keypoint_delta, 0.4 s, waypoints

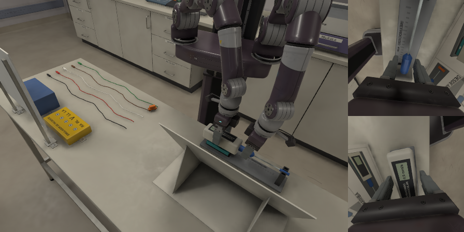R 204 600 576, 0 100 0, 63 0 78, 72. L 291 608 504, -13 99 11, -63 0 -77, 42. Base. Camera 683, 2 66 75, 100 -3 0

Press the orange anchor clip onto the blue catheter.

R497482501500500500500500500 L500498499501501501501501501 B500500500
